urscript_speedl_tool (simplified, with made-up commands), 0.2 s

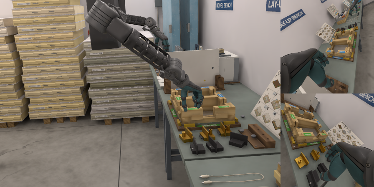R 208 447 1193, 4 100 -4, 83 -1 56, 54, tips 15 12 124, 24 82 125, 6 81 125, -10 40 66. L 140 312 2056, 0 100 0, -76 0 65, 53, tips 15 -13 124, 23 -80 125, 6 -81 126, -10 -40 66. Base. Camera 657, -2 30 95, 100 6 0

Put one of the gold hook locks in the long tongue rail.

right: speedl(in_tool([-0.105, 0.099, 0.122, 0.06, -0.13, 0.34]), a=5)
right: rq_move(110)
right: set_thumb([0.000, 0.000, 0.000])
right: set_index([0.000, 0.000, 0.000])
right: set_middle([0.000, 0.000, 0.000])
right: set_ring([0.000, 0.000, 0.000])
left: speedl(in_tool([0.000, 0.000, 0.000, 0.00, 0.00, 0.00]), a=5)
left: rq_move(116)
left: set_thumb([0.000, 0.000, 0.000])
left: set_index([0.000, 0.000, 0.000])
left: set_middle([0.000, 0.000, 0.000])
left: set_ring([0.000, 0.000, 0.000])
set_base([0.000, 0.000, 0.00])
